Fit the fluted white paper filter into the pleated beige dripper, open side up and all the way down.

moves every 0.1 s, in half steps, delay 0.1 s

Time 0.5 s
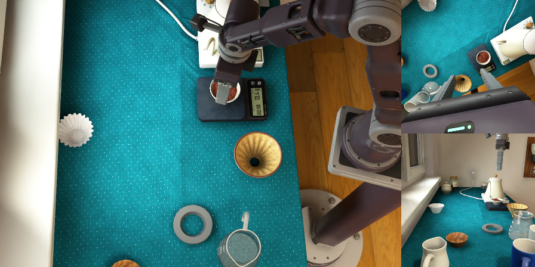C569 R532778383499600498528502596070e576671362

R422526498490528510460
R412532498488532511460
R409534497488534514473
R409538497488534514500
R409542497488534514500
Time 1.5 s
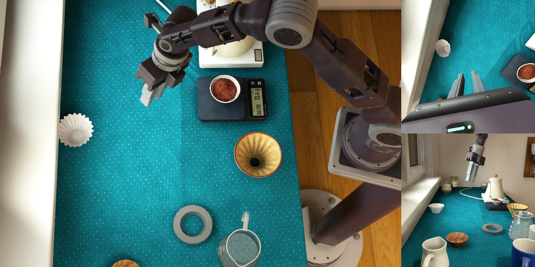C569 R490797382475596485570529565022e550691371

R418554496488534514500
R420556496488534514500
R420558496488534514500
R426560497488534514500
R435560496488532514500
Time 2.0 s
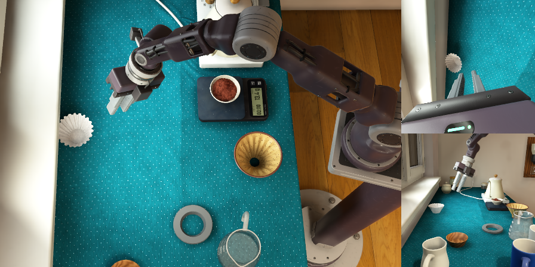C569 R471811381461591484582542539022e539706373

R446554495491524511500
R457548492496514508500
R468538494
R480526497
R489514498
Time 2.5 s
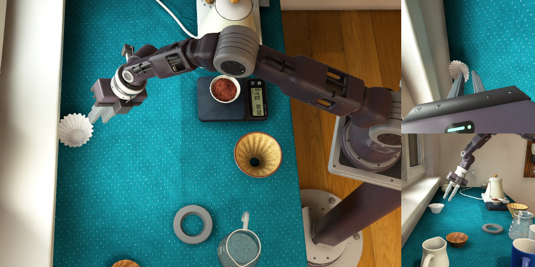C569 R459823380454587486584548525022e532721372

R496506498
hold
hold
R497506500
R493516498
R488526494500502500500
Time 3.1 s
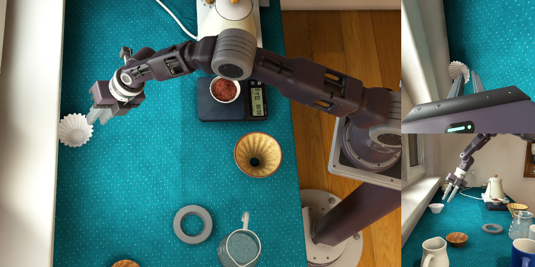C569 R458824380453587486584549525022e531723372

R485530493500502500497
R484528495
R488524497
R492518496
R494510499500500500497
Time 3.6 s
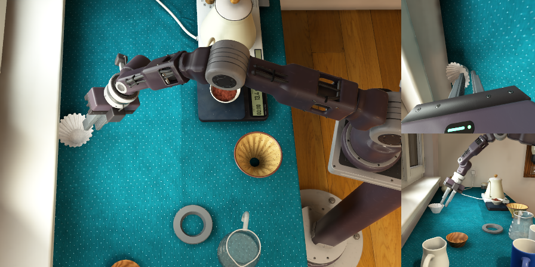C569 R455831379453587487584549524019e529732370

R497504500
hold
hold
R500500500500500500497
hold
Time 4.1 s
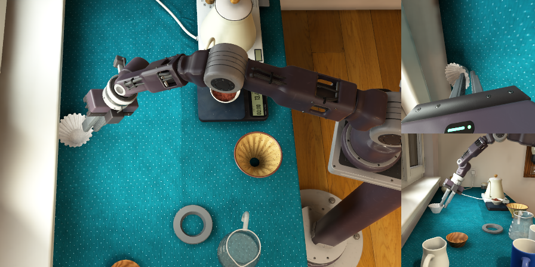C569 R454832378453587487584549524013e529733370

R500500500500500500497
hold
R500500500500500500497
hold
R500500500500500500497
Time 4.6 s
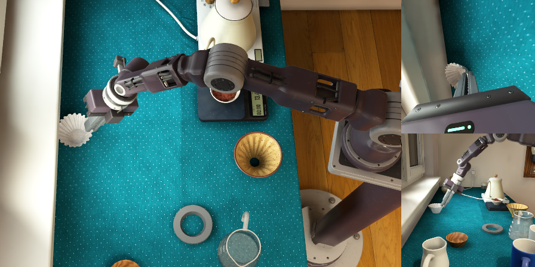C569 R454832378453587487584549524004e529733370

hold
hold
hold
R503490500
R507480500500500500507
R525466497
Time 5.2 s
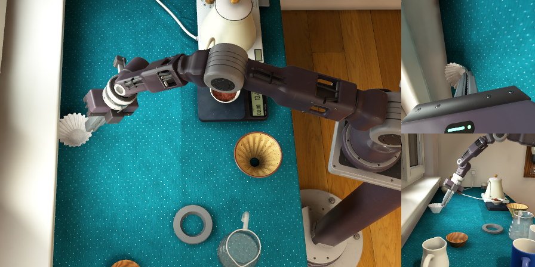C569 R455832378453587487584549524002e529732370

R542458496500498500500
R558458495500488500500
R566464492499476498500
R569472489499466498507
R567478490499462498500
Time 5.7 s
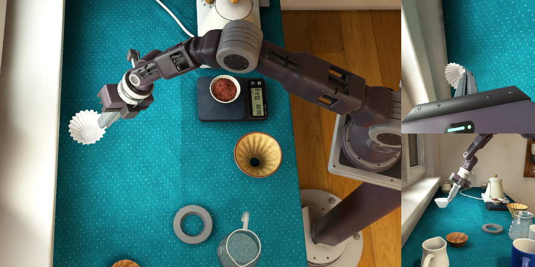C569 R465823377454587484582549530002e534717375

R567482490499460498500
R567482490499458498500
R567482490500460500500
R567484490500460500500
R569486489499460498500
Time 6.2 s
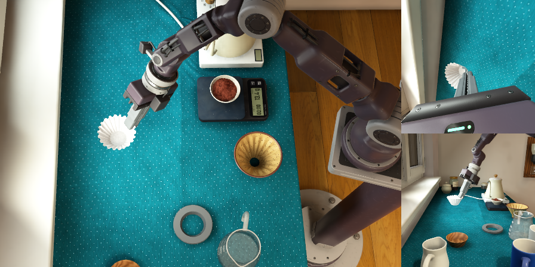C569 R482817375462587469568549555002e543709387

R569486489499460498500
R570486491499460498500
R570488491500460500500
R570488491499460498500
R568488492499460498500
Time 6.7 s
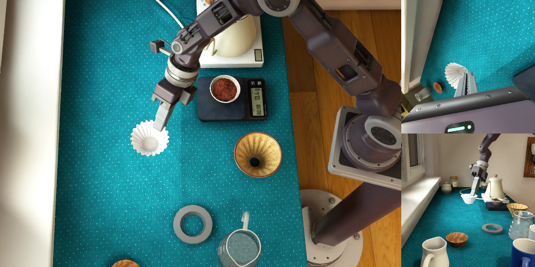C569 R499814372474587459545549574002e551704395

R570490494499460498500
R570490494500460500500
R571492492502460499500
R571492492502460499500
R568494492499460498500
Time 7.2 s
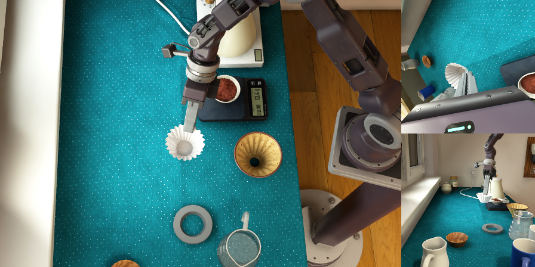C569 R516811370489587452518549585002e557700398

R571494492499460498500
R571494495500462500500
R571496495502462499500
R571498495500460497500
R570500494499460498500
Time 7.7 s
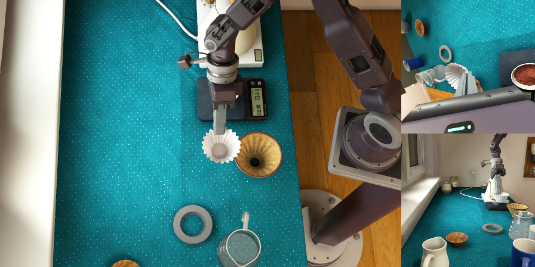C569 R534810369505587451489549587002e561697399

R564502496500464500500
R558504497500468500500
R548506497502476499500
R540508498502482499500
R530508498
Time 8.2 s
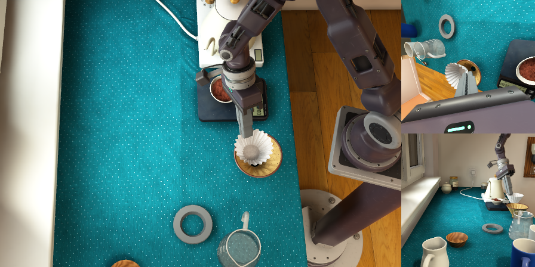C569 R549810367519587455464549580002e562695398

R520506497499496498500
R512504499
hold
hold
hold
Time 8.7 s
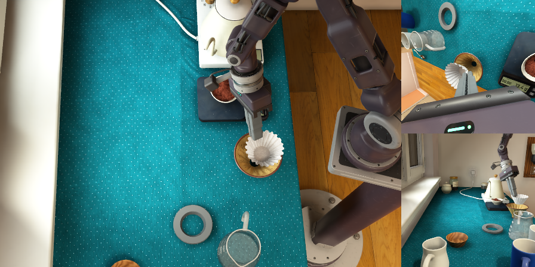C569 R554812367522587456461549578002e562695399

R499508498
R499516498501500502500
R498526497
R496534498
R498536497
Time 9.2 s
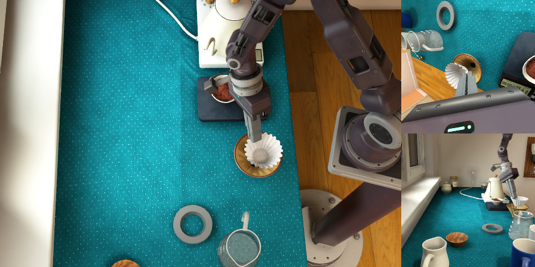C569 R553815367521587456461549578002e560697399

R499532498
R500526500501500502500
R498520501
R498514501
R500508500
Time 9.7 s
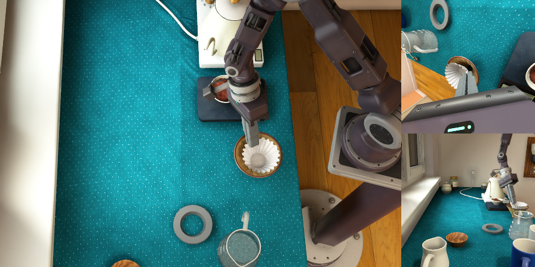C569 R553822366521587456460548578002e556703400

hold
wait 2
R500500500500500500510
R500500500500500500509
hold
hold
